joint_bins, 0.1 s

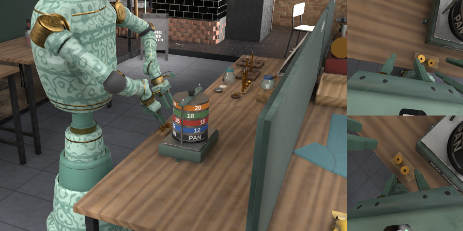R joints 58 -7 -112 80 47 -59 -110, 318 181 76, 26 42 -87, 86 -52 0, 47. L joints 13 70 -64 126 23 -65 -85, 315 312 103, 49 0 -87, -1 -100 -1, 49. Torso joints 430. Base. Camera 1080 -1500 888, -35 85 -39, 92 39 2

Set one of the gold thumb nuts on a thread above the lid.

126 125 127 121 127 132 125 109 128 128 128 128 128 128 128 113 128 128 128 128
